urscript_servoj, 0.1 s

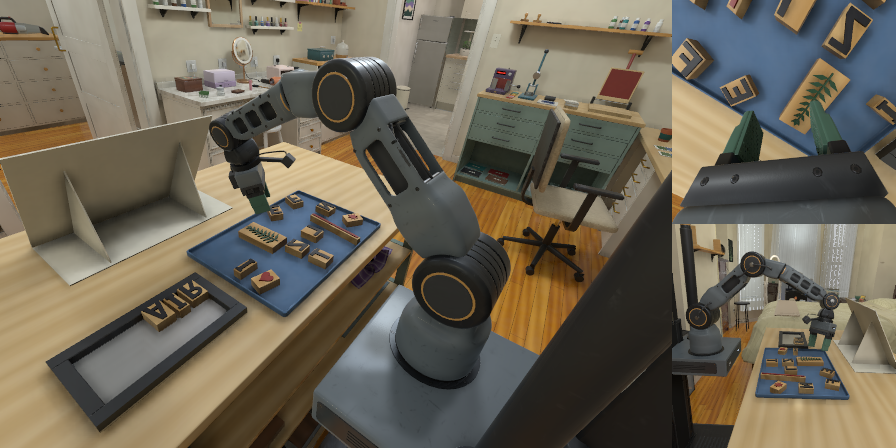R joints 3 40 79 -14 72 -43, 564 -74 941, -19 -22 -96, -71 70 -2, 58. Torso joints 473. Base. Camera 29 413 1351, 45 -71 -55, -81 -58 8
servoj([0.0589, 0.6973, 1.3821, -0.2471, 1.2523, -0.7524])
rq_move(99)
set_torso([0.473])
set_base([0.000, 0.000, 0.0000])

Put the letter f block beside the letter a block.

servoj([0.1531, 0.7546, 1.2994, -0.3315, 1.2256, -0.9763])
set_base([0.000, 0.000, -0.0004])
